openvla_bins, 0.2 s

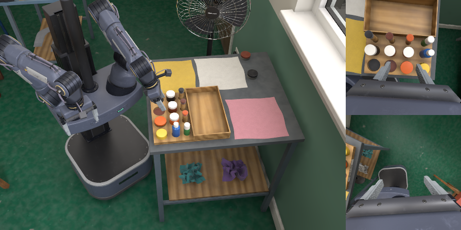R -355 38 1317, 1 65 76, -80 46 -39, 110. L -46 -58 1500, 36 59 72, 9 75 -66, 68. Base. Camera 1238, -1 -65 -76

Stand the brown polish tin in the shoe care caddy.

128 128 128 128 128 128 255 151 107 144 127 125 128 158 128 128 128
